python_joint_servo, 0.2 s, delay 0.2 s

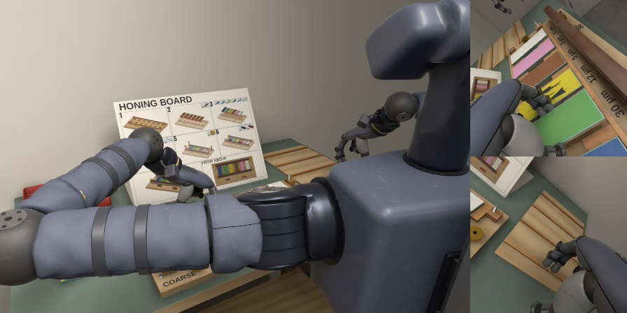R joints 113 54 -104 126 73 -65 60, 483 -149 78, 0 0 -100, 95 32 0, 50, tips 14 14 124, 23 79 125, 6 79 125, -10 40 66, -21 39 60. L joints 65 91 -61 123 118 -66 -44, 376 301 36, -1 0 -100, -31 95 0, 45, tips 15 -17 124, 23 -76 125, 7 -76 125, -10 -43 56, -22 -42 51. Torso joints 577. Base. Camera -305 355 496, 89 -19 -41, -20 -98 1
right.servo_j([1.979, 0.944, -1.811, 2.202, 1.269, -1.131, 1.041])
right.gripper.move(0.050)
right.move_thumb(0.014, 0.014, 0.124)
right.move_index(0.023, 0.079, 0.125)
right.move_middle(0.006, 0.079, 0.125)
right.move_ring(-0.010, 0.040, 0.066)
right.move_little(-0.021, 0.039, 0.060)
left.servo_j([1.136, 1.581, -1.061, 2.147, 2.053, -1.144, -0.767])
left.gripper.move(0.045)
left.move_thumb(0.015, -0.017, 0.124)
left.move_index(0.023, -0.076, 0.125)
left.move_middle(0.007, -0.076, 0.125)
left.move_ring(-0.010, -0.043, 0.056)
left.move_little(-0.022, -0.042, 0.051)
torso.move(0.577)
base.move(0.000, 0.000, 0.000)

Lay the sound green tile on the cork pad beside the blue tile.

right.move_thumb(0.015, 0.014, 0.124)
right.move_index(0.023, 0.080, 0.126)
right.move_middle(0.006, 0.080, 0.125)
left.servo_j([1.112, 1.598, -1.080, 2.163, 2.030, -1.092, -0.783])
left.gripper.move(0.030)
left.move_thumb(0.017, -0.038, 0.120)
left.move_index(0.023, -0.067, 0.124)
left.move_middle(0.006, -0.067, 0.123)
left.move_ring(-0.010, -0.043, 0.055)
left.move_little(-0.021, -0.042, 0.051)
